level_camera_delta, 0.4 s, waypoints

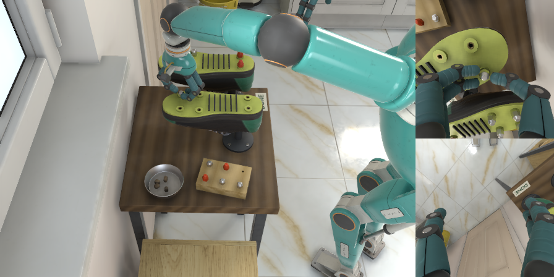R 313 711 1064, 0 100 0, -65 0 -76, 126, tips 0 -75 146, 12 74 147, -12 74 147. L -67 808 819, 0 100 -1, -89 0 46, 15, tips 0 17 130, 12 -15 130, -12 -15 131. Base. Camera 971, 0 77 64, 100 -1 0

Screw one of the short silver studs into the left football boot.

R500500500 L500500500500504500488t500493500i500506500m500507500 B500500500
